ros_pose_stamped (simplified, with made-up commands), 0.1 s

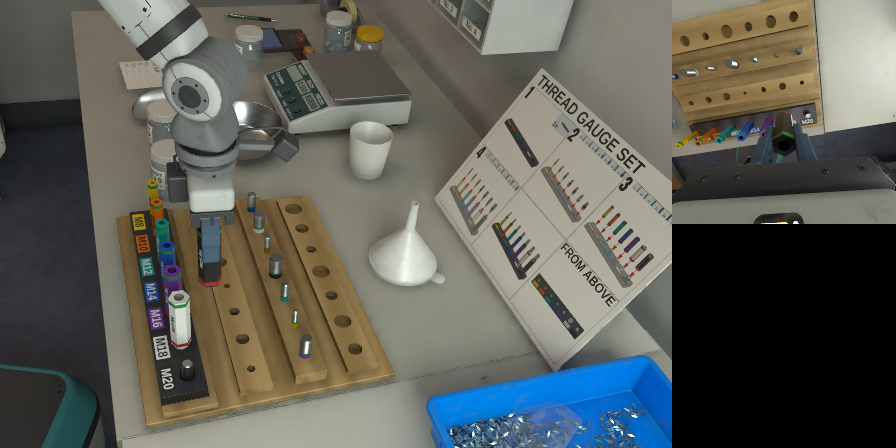R 560 -115 206, 0 1 -100, 28 -96 -1, 26. Base. Camera 694 -756 782, 2 77 -63, 99 6 10
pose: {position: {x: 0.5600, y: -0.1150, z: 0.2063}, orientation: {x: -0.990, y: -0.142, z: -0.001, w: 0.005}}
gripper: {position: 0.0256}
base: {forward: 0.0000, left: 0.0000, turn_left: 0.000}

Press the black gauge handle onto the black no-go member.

pose: {position: {x: 0.5477, y: -0.1640, z: 0.1931}, orientation: {x: -0.984, y: -0.177, z: 0.000, w: 0.001}}
gripper: {position: 0.0000}
base: {forward: 0.0001, left: 0.0000, turn_left: 0.000}
